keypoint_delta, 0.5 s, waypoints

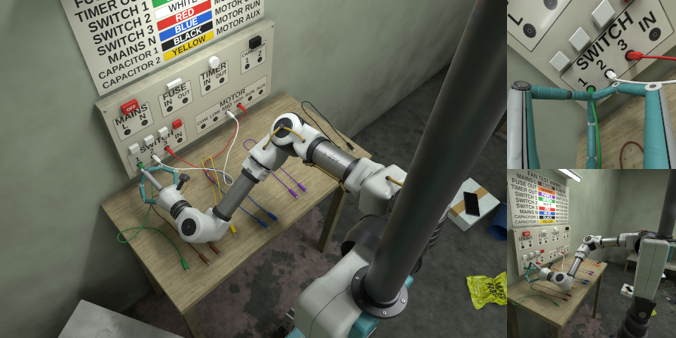R -336 930 711, -66 3 75, 24 96 17, 3, tips 0 -6 166, 7 4 166, -8 5 166. Base. Camera 1036, 1 80 60, 100 -1 0

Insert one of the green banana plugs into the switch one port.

R499502502500492500504508503t500491501i506504501m494503501 B500500500
